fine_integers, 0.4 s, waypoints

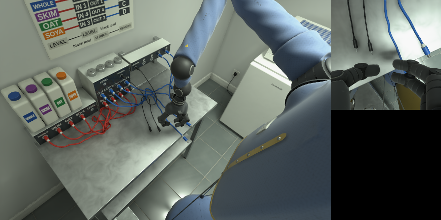R 487 -138 85, 2 4 -100, -65 -76 -5, 23, tips 0 -23 159, 15 23 160, -15 22 160. Base. Camera 244 391 898, 31 -55 -77, -80 -59 10
48664,-13757,8479,-29040,10714,-114,2343,0,-2348,15870,1517,2259,15979,-1517,2231,16009,0,0,0

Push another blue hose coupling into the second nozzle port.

42133,-16023,5084,-31095,3511,-71,2333,0,-2427,15912,1517,2286,16007,-1517,2260,16026,3,4,4
